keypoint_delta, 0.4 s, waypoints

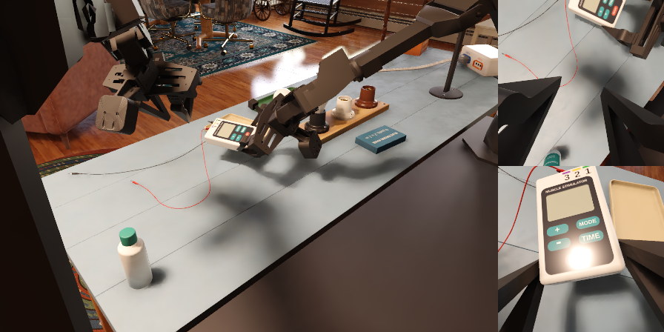R -15 418 747, -54 67 51, 40 -33 85, 64. L -133 282 587, 21 88 42, 93 -5 -35, 40. Camera 492, -2 55 84, 100 3 0

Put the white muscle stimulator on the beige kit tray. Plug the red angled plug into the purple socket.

R497510616488487494508528479 L500500500496500502504499499
